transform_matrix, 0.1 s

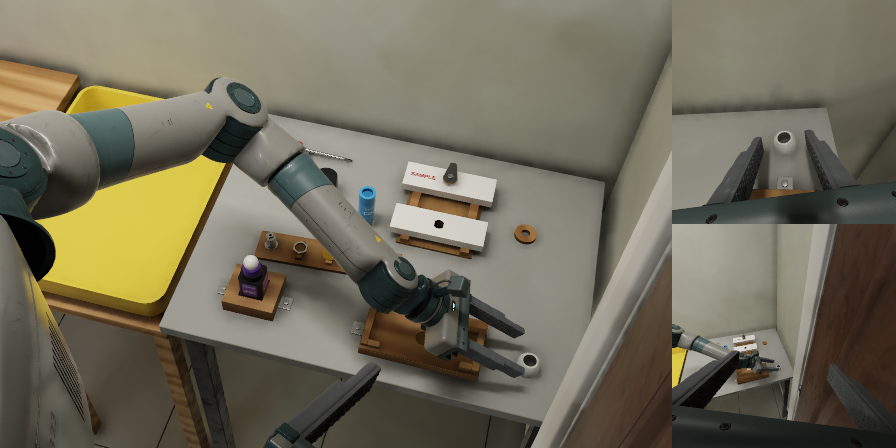R 429 -179 664, 64 57 -52, 62 -78 -9, 128. L 736 164 55, 75 -31 -58, -38 -93 1, 61. Base. Camera 287 -406 1260, 16 58 -80, 97 -25 1
right matrix: 0.460 0.618 0.637 0.429 0.266 -0.781 0.565 -0.179 0.847 -0.091 -0.524 0.664; gripper: 0.128
left matrix: 0.540 -0.379 0.751 0.736 -0.216 -0.925 -0.312 0.164 0.813 0.006 -0.582 0.055; gripper: 0.061
base: 0.000 0.000 0.000

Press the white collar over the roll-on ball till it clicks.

right matrix: 0.460 0.618 0.637 0.429 0.266 -0.781 0.565 -0.179 0.847 -0.090 -0.524 0.663
left matrix: 0.541 -0.378 0.751 0.736 -0.216 -0.926 -0.310 0.163 0.813 0.006 -0.582 0.055
